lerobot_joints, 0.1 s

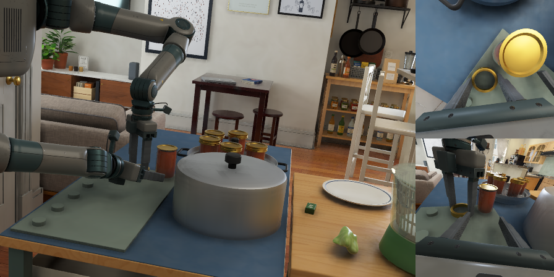R joints 51 12 -89 82 -63 20 -70, 508 252 42, -5 94 -34, 100 5 0, 86. L joints 85 58 -123 127 63 -63 145, 418 309 24, 0 0 -100, 93 -37 0, 73. Torso joints 857. Base. Camera 1390 -833 535, -51 82 -25, 83 55 10
{"right_j1.pos": 50.8, "right_j2.pos": 11.9, "right_j3.pos": -89.3, "right_j4.pos": 81.7, "right_j5.pos": -63.2, "right_j6.pos": 20.1, "right_j7.pos": -69.8, "right_grip.pos": 67, "left_j1.pos": 84.6, "left_j2.pos": 57.6, "left_j3.pos": -122.8, "left_j4.pos": 127.1, "left_j5.pos": 62.8, "left_j6.pos": -63.2, "left_j7.pos": 145.2, "left_grip.pos": 57, "t1.pos": 856.6, "forward.pos": 0.0, "left.pos": 0.0, "turn_left.pos": 0.0}

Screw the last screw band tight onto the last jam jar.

{"right_j1.pos": 50.9, "right_j2.pos": 11.1, "right_j3.pos": -89.5, "right_j4.pos": 81.1, "right_j5.pos": -63.3, "right_j6.pos": 19.8, "right_j7.pos": -69.5, "right_grip.pos": 67, "left_j1.pos": 86.7, "left_j2.pos": 58.6, "left_j3.pos": -122.1, "left_j4.pos": 128.9, "left_j5.pos": 64.8, "left_j6.pos": -64.8, "left_j7.pos": 144.7, "left_grip.pos": 52, "t1.pos": 856.7, "forward.pos": 0.1, "left.pos": 0.0, "turn_left.pos": 0.0}
